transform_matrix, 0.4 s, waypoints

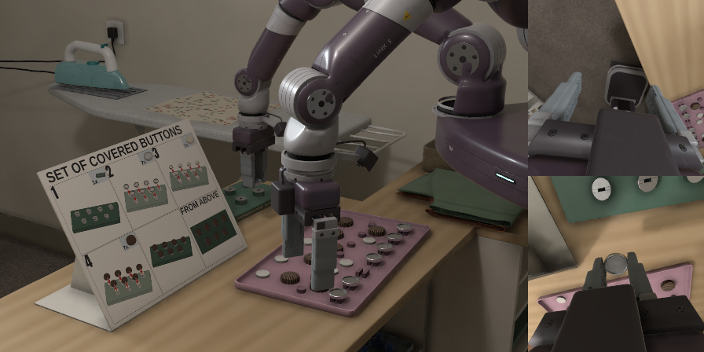R 367 -539 895, -1 1 -100, -81 -59 0, 33. L 535 190 1040, 0 0 -100, 0 -100 0, 94. Base. Camera 910 1104 1503, -31 -89 -33, -95 33 0
right matrix: 0.587 -0.810 -0.010 0.367 -0.810 -0.587 0.011 -0.539 -0.015 0.002 -1.000 0.895; gripper: 0.033
left matrix: 1.000 0.000 -0.001 0.535 0.000 -1.000 0.001 0.190 -0.001 -0.001 -1.000 1.040; gripper: 0.094
base: 0.000 0.000 0.000

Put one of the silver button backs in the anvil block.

right matrix: 0.566 -0.825 -0.007 0.418 -0.825 -0.566 0.001 -0.595 -0.005 0.006 -1.000 0.877; gripper: 0.026
left matrix: 1.000 0.000 -0.001 0.535 0.000 -1.000 0.000 0.190 -0.001 0.000 -1.000 1.040
